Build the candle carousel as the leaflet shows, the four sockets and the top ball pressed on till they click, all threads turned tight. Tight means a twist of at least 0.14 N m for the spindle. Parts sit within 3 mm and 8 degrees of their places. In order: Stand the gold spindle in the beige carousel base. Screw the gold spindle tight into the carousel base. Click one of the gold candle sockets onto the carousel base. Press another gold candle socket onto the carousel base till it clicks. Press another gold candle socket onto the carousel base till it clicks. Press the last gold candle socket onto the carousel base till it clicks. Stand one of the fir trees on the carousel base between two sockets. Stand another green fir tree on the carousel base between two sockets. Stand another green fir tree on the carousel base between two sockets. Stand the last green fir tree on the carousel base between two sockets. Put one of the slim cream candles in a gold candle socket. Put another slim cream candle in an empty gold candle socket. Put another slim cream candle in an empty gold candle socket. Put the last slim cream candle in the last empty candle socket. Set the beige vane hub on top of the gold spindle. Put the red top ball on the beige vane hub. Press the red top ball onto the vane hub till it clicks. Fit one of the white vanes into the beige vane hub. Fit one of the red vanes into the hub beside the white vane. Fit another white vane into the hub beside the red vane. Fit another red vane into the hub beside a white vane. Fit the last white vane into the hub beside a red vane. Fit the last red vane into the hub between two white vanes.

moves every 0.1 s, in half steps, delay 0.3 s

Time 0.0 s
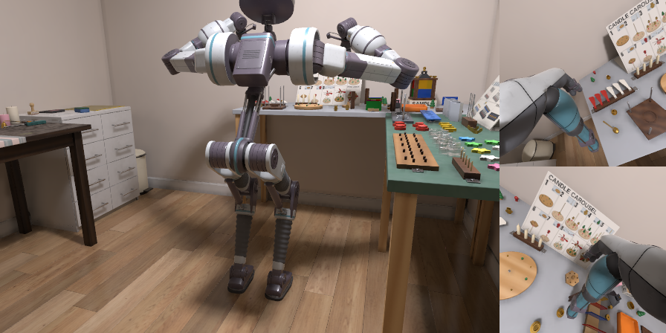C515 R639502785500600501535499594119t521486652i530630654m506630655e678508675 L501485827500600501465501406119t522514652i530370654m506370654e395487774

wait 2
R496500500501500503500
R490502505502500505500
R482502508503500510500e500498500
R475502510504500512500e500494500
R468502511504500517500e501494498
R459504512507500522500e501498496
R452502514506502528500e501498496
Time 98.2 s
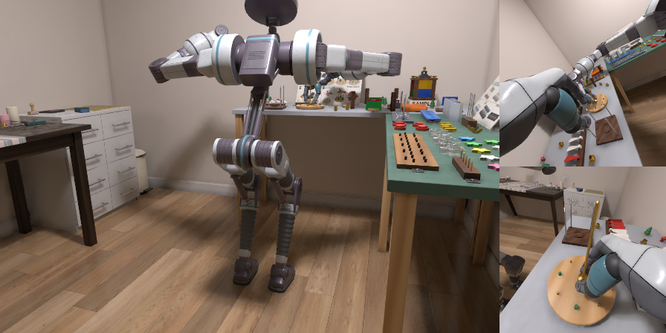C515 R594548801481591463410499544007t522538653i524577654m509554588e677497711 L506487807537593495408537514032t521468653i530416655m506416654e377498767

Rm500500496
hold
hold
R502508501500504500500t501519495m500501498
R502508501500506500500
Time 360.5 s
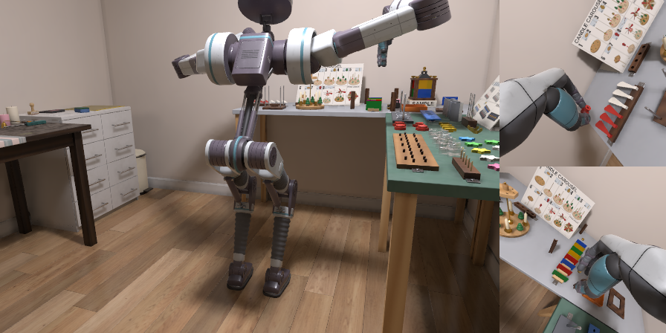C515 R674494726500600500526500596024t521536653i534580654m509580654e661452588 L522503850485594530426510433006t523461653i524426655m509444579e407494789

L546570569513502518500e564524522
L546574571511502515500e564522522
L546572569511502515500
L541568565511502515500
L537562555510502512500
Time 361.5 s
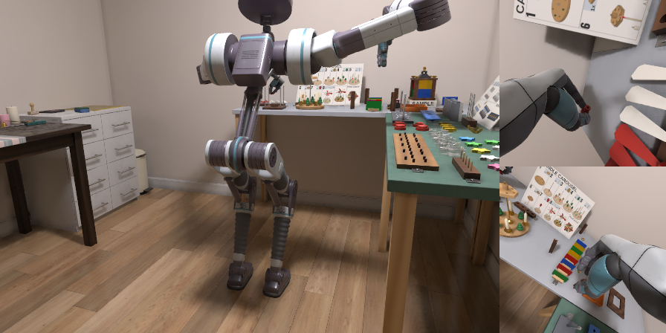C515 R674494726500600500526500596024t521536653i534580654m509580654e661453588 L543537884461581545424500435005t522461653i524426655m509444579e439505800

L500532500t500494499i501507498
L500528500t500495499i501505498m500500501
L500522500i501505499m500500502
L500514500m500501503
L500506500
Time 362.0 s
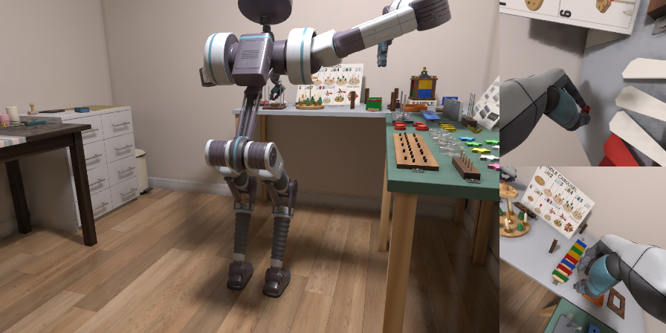C515 R674494726500600500526500597024t521536653i534580654m509580654e661452588 L544547887460579547424499435006t522461653i524426655m509444579e441509800

hold
hold
L500502500
L500504500
L500504500
L500504500
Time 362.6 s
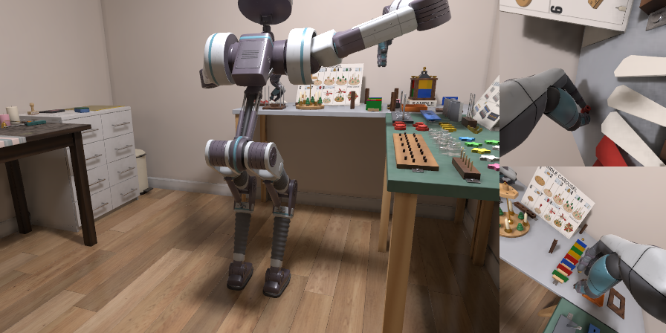C515 R674494726500600500526500596024t521536653i534580654m509580654e661452588 L544551887460579547424500435005t522462653i524426655m509445582e441511799

L500504500
L500506500
hold
L500504500
L500504500
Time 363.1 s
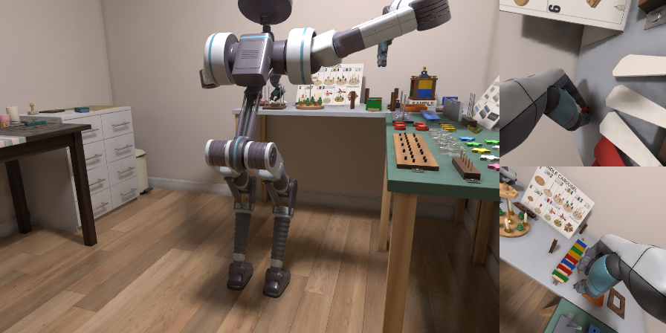C515 R674494726500600500526500596024t521536653i534580654m509580654e661452588 L544552887460579547424500435005t522462653i524426655m509445582e441511799

L500506500
hold
L500506500
hold
L500500500t502494499i501506498m500500501
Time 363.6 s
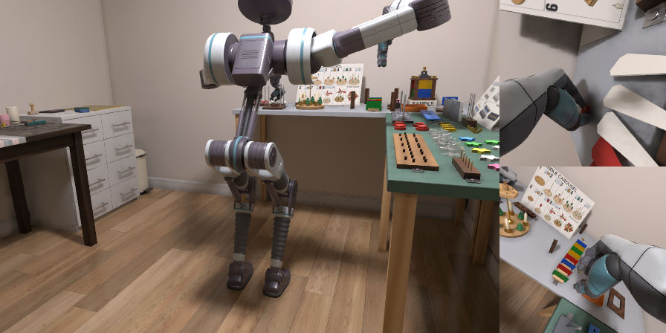C515 R674494726500600500526500596024t521536653i534580654m509580654e661452588 L544553887460579547424500435005t522462653i524426655m509445582e441512799

Lt502493499i501507498m500499500
Lm500499499
Lm500499498
hold
hold
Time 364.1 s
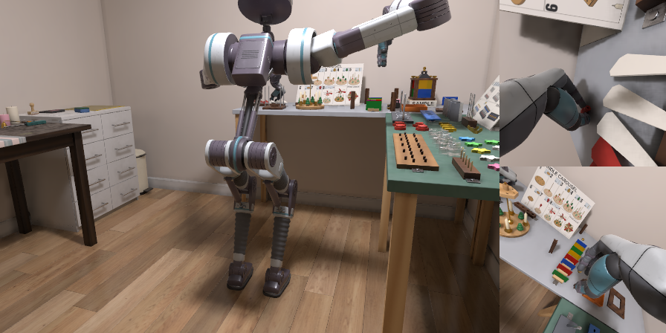C515 R674494726500600500526500596024t521536653i534580654m509580654e661452588 L544553887460579547424500435005t522462653i524426655m509445582e441512799

Lt501494498i500505498
Lt500498499i500502499
Lt500501500i500499500
hold
Lt500501500i500499500
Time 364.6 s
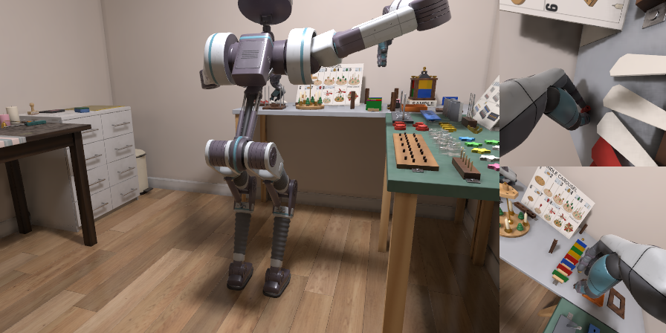C515 R674494726500600500526500596024t521536653i534580654m509580654e661452588 L544553887460579547424500435006t522461654i524426655m509444580e441512799

Li500499500
Lt501503500i500497500
Lt500506500i499493500m500500502
Lt500508500i499490500m500502505
Lm500501504
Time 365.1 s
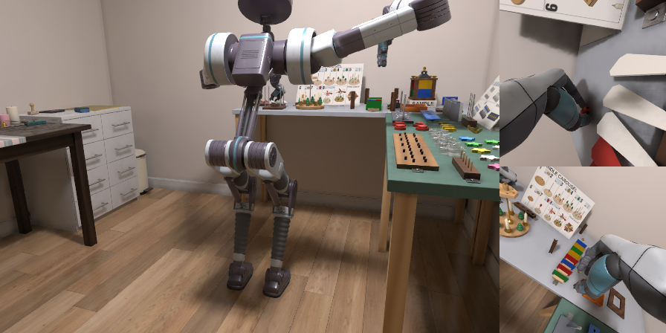C515 R674494726500600500526500596024t521536653i534580654m509580654e661452588 L544553887460579547424500435009t522463653i524424655m509444580e441512799

Lt500502500m500502506
Lm499500507
Lm499500507
Lm500500503
Lm500499502
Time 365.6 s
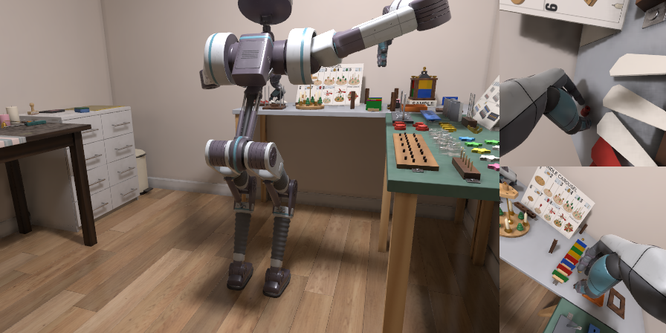C515 R674494726500600500526500596024t521536653i534580654m509580654e661452588 L544553887460579547424500435021t522471653i523414655m509446586e441512799

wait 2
L500496500
L498492499
L496492500497504497500
L493492502494506493500
L492494503488504487500
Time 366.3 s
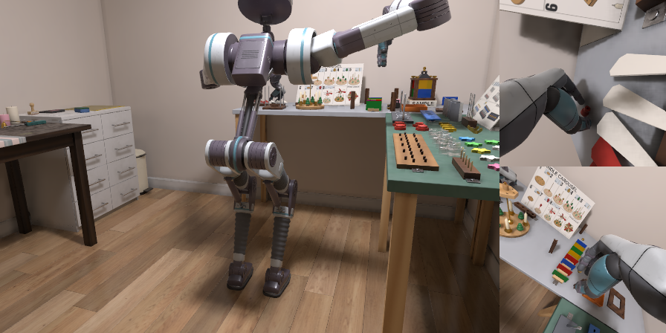C515 R674494726500600500526500596024t521536653i534580654m509580654e661452588 L544553887460579547424500435021t522471653i523413655m508445593e441512799

L494494504483502483500
L496498505476500480500
L495496507472500479500
L495496507471500476500
L495496509469500475500
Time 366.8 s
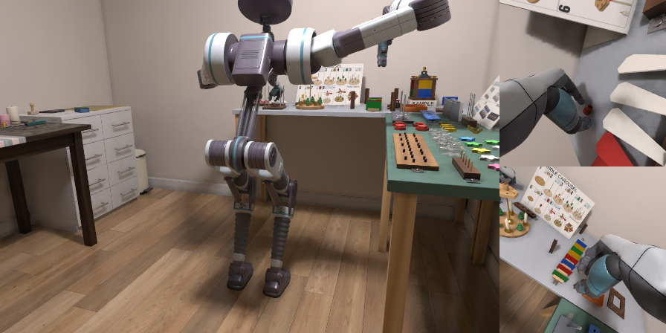C515 R674494726500600500526500597024t521536653i534580654m509580654e661452588 L543551887468585541422501437021t522471653i523413655m508445593e438511798

L495498509469500475500
L493500508471500476500e498502499
L493500506471500474500
L493498508471500474500
L495500507469500475500
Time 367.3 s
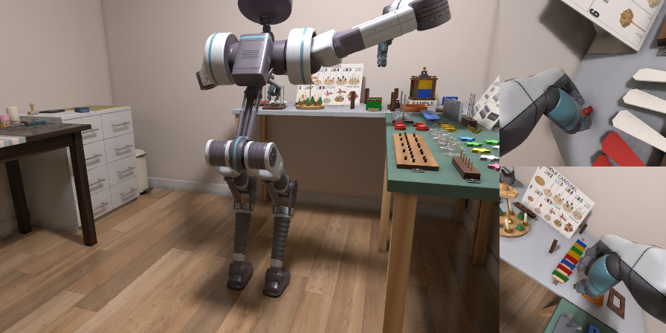C515 R674494726500600500526500596024t521536653i534580654m509580654e661452588 L543551888486598517422500438021t522471653i523413655m508445593e438513798

L495502507469500475500
L495502507471500476500
L493504508471500476500
L495504509471500476500
L495504509471500476500
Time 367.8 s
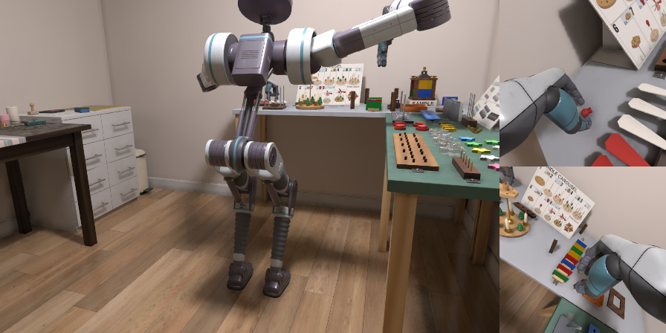C515 R674494726500600500526500596024t521536653i534580654m509580654e661452588 L543551888508599491422501438021t522471653i523413655m508445593e440515798

L495504507470500478500
L496506505468500477500
L495506507469500475500
L495508507471498476500
L496506505474500479500
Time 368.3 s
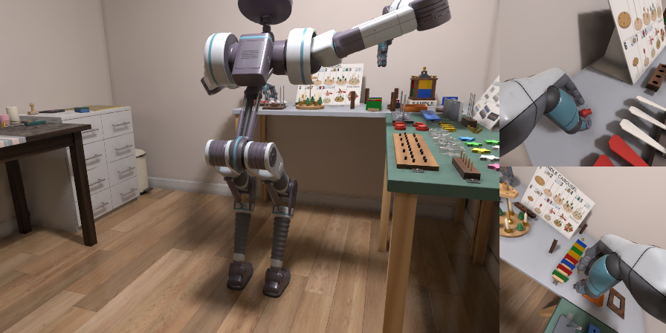C515 R674494726500600500526500596024t521536653i534580654m509580654e661452588 L542551889528590466422501438021t522471653i523413655m508445593e447519798

L497506503479500483500
L499502502485500488500
L497504501490500494500
L500500500493500495500
hold
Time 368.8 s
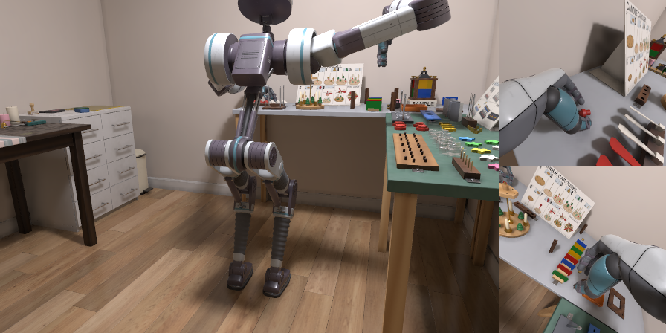C515 R674494726500600500526500596024t521536653i534580654m509580654e661452588 L542552890544571446422501438021t522471653i523413655m508445593e458520799

hold
hold
L499502502
L499504502
L499506502
L499506502
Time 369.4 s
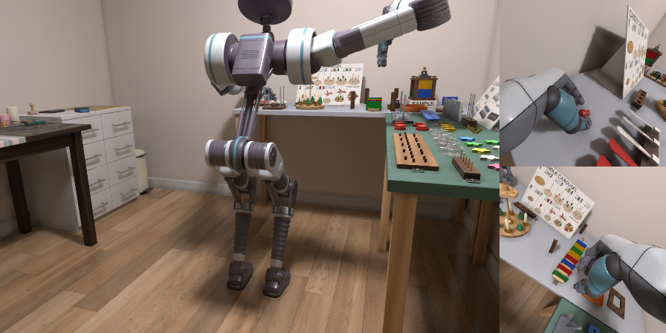C515 R674494726500600500526500596024t521536653i534580654m509580654e661452588 L542552889547567442422501437021t522471653i523413655m508445593e461519799

L499506502
L500506500
L500506500
hold
L500504500t499500500
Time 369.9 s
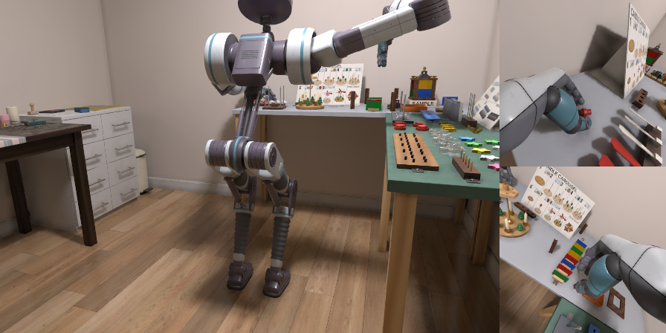C515 R674494726500600500526500596024t521536653i534580654m509580654e661452588 L541553890547567442422501437021t522471653i523413655m508445593e462519800

L500500500
Lt498500500
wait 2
Lt498500499
hold
Lt499496500i500505500
Li500506500
Li500507499
Lt500495500i501507500
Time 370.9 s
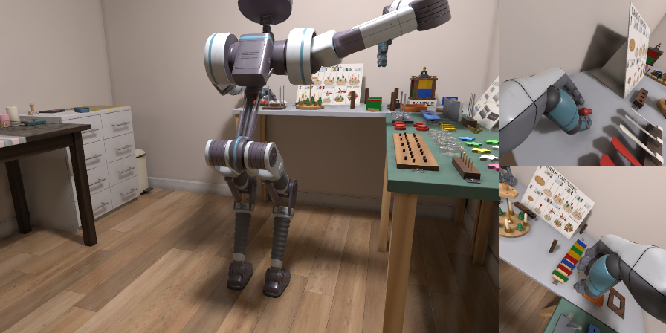C515 R674494726500600500526500596024t521536653i534580654m509580654e661452588 L541554890547567442422501437020t522470653i523413655m508445593e462519800

Li501506500
Lt499495500
Lt499495500i501506500
Lt499495500
Lt499498499i500502499
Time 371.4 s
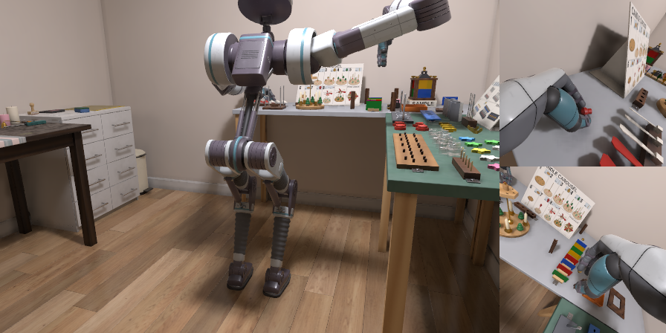C515 R674494726500600500526500596024t521536653i534580654m509580654e661452588 L541554890547567442422501437010t522465653i524423655m508445593e462519800

Lt500494498i501505498m500500498
Li501506498m500501496
Lt500495499i501505499
Lm500500496
Lm500500496
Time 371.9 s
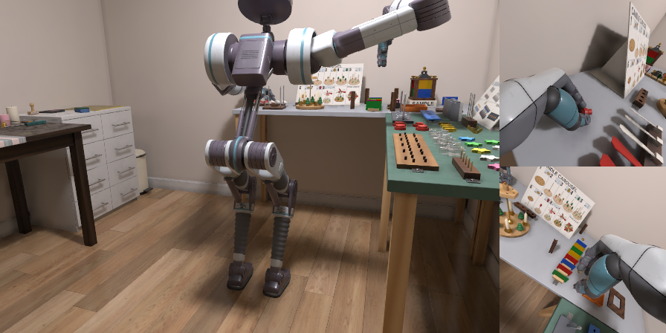C515 R674494726500600500526500596024t521536653i534580654m509580654e661452588 L541554890547567442422501437007t522463653i524426655m508445592e462519800

Lm500500496
hold
Lm500499497
hold
hold
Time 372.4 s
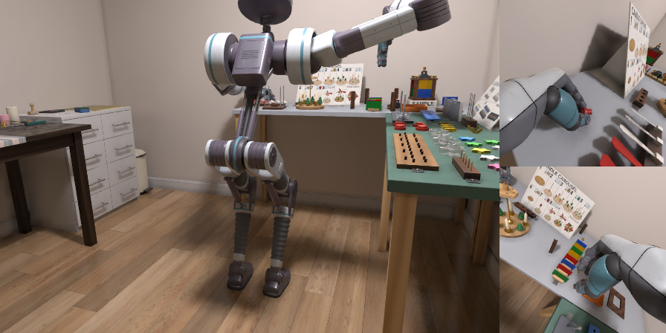C515 R674494726500600500526500596024t521536653i534580654m509580654e661452588 L541554890547567442422501437006t522462653i524426655m508446586e462519800

L500496500
L500492500
L500486500
L500482500
L500478500
L500480500
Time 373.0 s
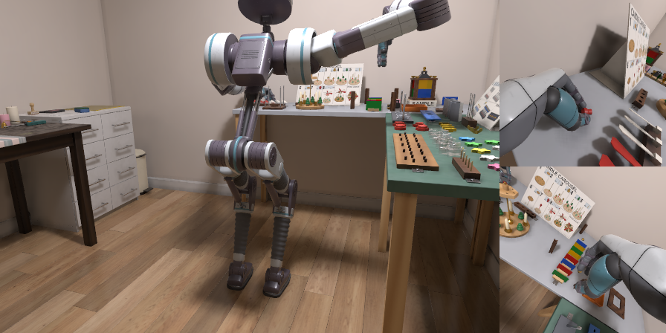C515 R674494726500600500526500596024t521536653i534580654m509580654e661452588 L541553890547567442422501437006t522462653i524426655m508445583e462519800

L500484500
L500488500
L500492500
hold
hold
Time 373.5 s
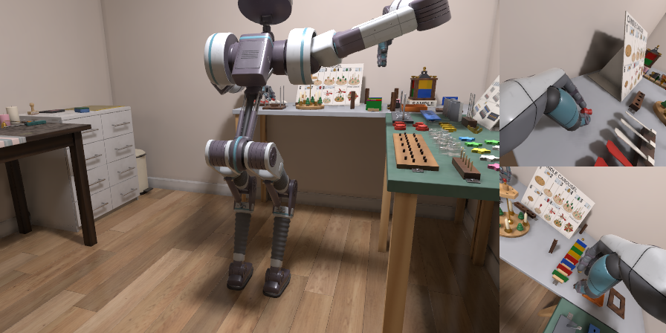C515 R674494726500600500526500596024t521536653i534580654m509580654e661452588 L541548890547567442422501437006t522462653i524426655m508445583e461518800

hold
R500500500500496500500 L506486490505502504500
R499500502500490500500 L515470478512502507500
R499500502500484500500 L522452464518504509500
R502500501500478500500 L528442455522504510500t501494499i500506498
R501500503500474500500 L535428443527506513500t501493498m500500498e436492493
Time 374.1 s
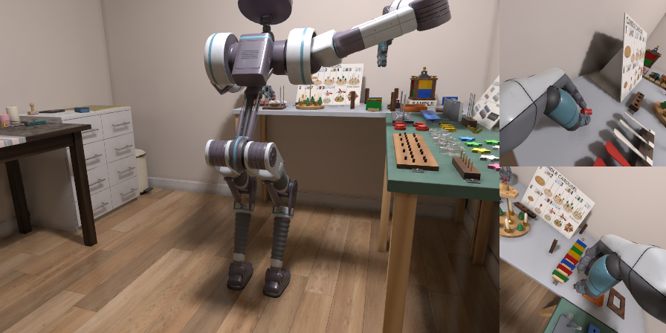C515 R674494726500600500525500597024t521536653i534580654m509580654e661453588 L542547889546568443422501438006t522462653i524426655m508445583e459518800

R503500503500472500500 L540418434533506515500t502492498i501508497m500500497
R501500503500474500500 L542410428534506517500t502491497
R501500503500476500500 L543410427534506517500t501490498i501510497m500500498
R501500503499482502500 L544410429534508517500t501490497
R502502501499486502500 L544412429535508515500
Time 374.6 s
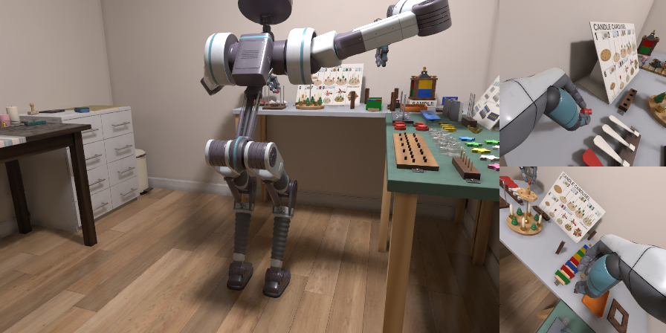C515 R674494727501600500506500600024t521536653i534580654m509580654e664458590 L549532878536583458419505442006t522462653i524426655m509445581e444518798

R502500501 L544412429534508517500m500499499e498444510
L543414427534508517500i502510497e505438510
L544416425534508517500
L546424424534508517500
R500502500 L550440419534508517500
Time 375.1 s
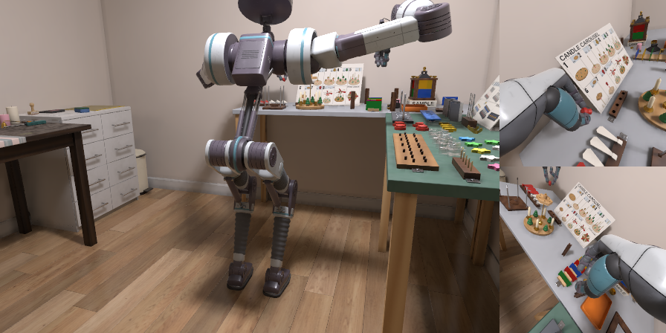C515 R674494727500600500491500600024t521536653i534580654m509580654e667462592 L559510860520597485415510449005t523461653i524426655m509444579e439507799

L553452413534506517500
L555470407534506517500e538454508
L559482403534508517500e547454507
L561494397534508517500e555458506
L562500395534508517500
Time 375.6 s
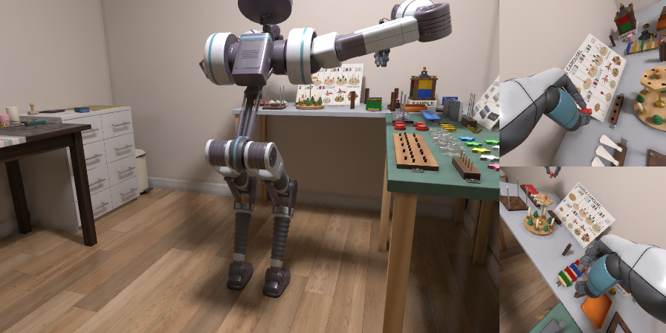C515 R674494727500600500491500600024t521536653i534580654m509580654e667462592 L571493841504599515410511457006t523461653i524426655m509444579e445493802

L561504397534508517500
L559506401534506517500
L553510411528506515500
L544514425523504513500e568468496
L531518448517504511500
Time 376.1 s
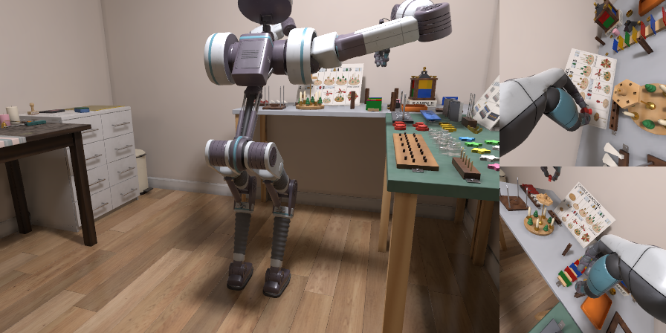C515 R674494727500600500491500600024t521536653i534580654m509580654e667462592 L585490817492589545406509466006t523461653i524426655m509444579e459483803

L521518463512502507500
L512518481507502505500
L505514493t501494499i501508498
L500510500t500497500i500505499m500501501
Lm500501502
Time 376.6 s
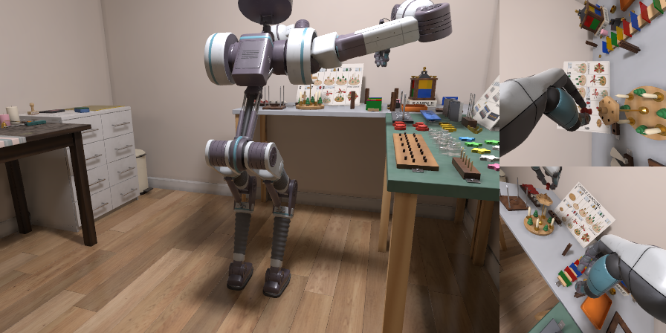C515 R674494727500600500491500600024t521536653i534580654m509580654e667462592 L595493800485577562405505471006t523461653i524426655m509444579e475476803

Lt501496499m500501503
hold
hold
L501502498
L499506497
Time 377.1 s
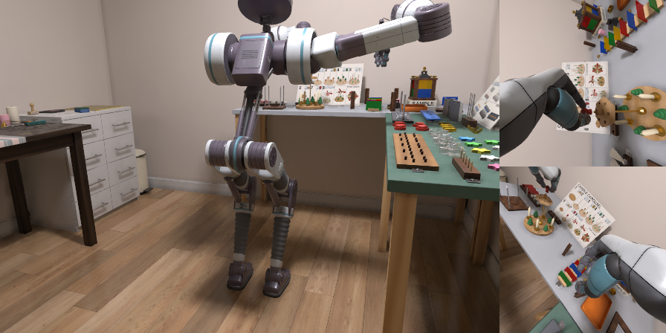C515 R674494727500600500491500600024t521536653i534580654m509580654e667462592 L596495799485576563404505471006t523462654i524426655m509445581e476477802

L497508497
L499506497
L499504497
hold
hold
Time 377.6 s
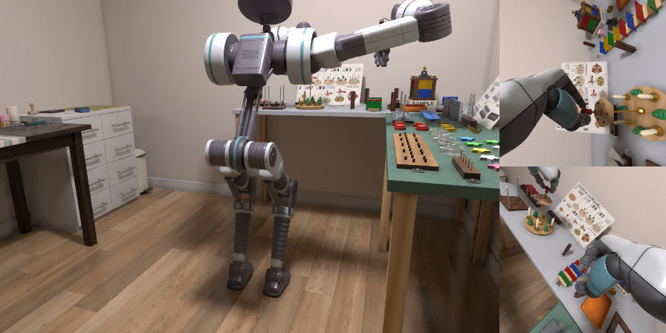C515 R674494727500600500491500600024t521536653i534580654m509580654e667462592 L595496799485576563404505471006t523462653i524426655m509445582e476478803

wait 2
L499500502
L501502503
L499504502
L500506500
hold
L500504500
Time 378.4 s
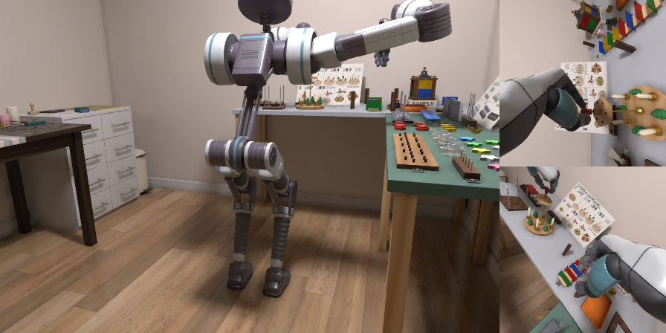C515 R674494727500600500491500600024t521536653i534580654m509580654e667462592 L595497799485576563404505471006t523462653i524426655m509445582e476478803

L500504500
L500504500
L500504500
L500504500t500496499i501505498m500500501
L500504500
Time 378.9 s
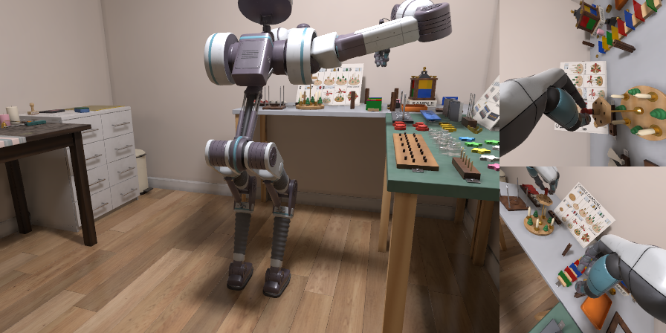C515 R674494727500600500491500600024t521536653i534580654m509580654e667462592 L595498799485576563404505471006t523462653i524426655m509445582e476479803

L500502500
L500502500
hold
hold
Lt500498500i500502500
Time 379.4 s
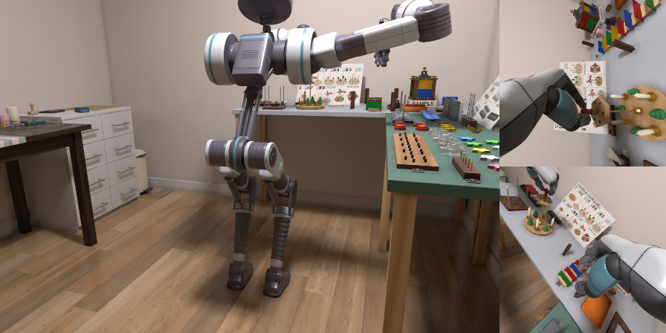C515 R674494727500600500491500600024t521536653i534580654m509580654e667462592 L595499799485576563404505471006t523463653i524427655m509445583e476479803

Lt501500500i500501500
Lt500501500i500499500
hold
Lt500501500i500499500
Lt500501500i500498500
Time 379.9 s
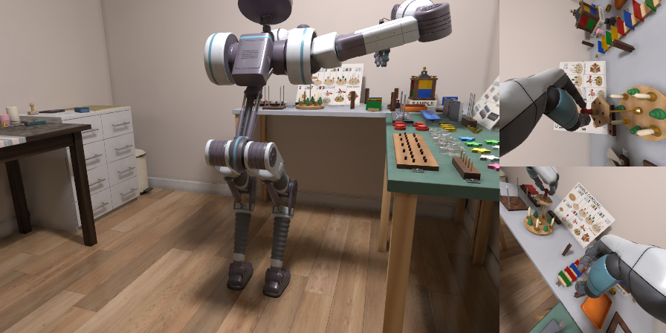C515 R674494727500600500491500600024t521536653i534580654m509580654e667462592 L595499799485576563404505471007t522463653i524426655m509445583e476479803

Lt500505500i499495500
Lt500508500i499490500m500501504
Lt500506500i499491500m500502505
Lt499502500i499494500m500501505
Lm500501504
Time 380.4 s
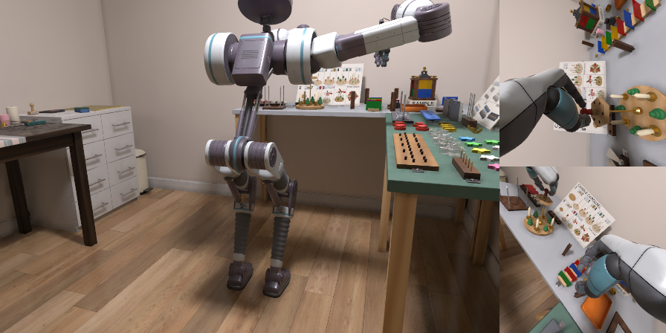C515 R674494727500600500491500600024t521536653i534580654m509580654e667462592 L595499799485576563404505471011t522465653i524423655m509445583e476479803

Lm500500503
Lm500500503
hold
Lm500499502
Lm500499502
hold
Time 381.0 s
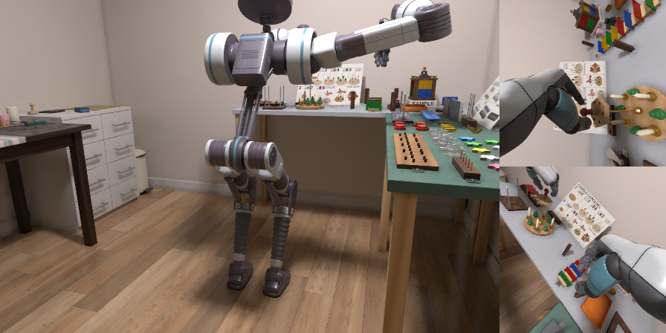C515 R674494727500600500491500600024t521536653i534580654m509580654e667462592 L595499799485576563404505471020t521471653i523414655m509447591e476479803

L500496500
L500490500
L500484500
L500478500499498497500
L499474502494498493500e496488499
L499474504488496491500
L496476505483494487500
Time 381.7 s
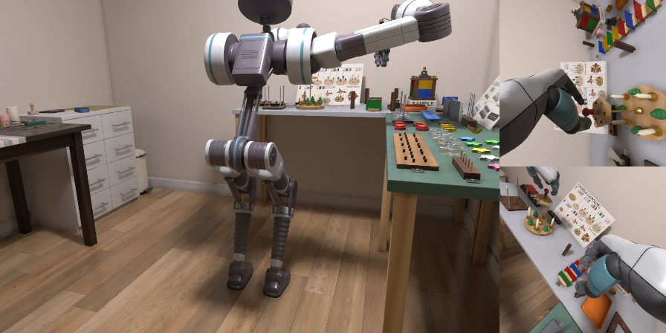C515 R674494727500600500491500600024t521536653i534580654m509580654e667462592 L595497799485576563404505471020t521471653i523414655m509446593e476478803

L497480507477492483500
L497486507472492479500
L496488509470490478500
L495488509470490478500
L495486509471490476500
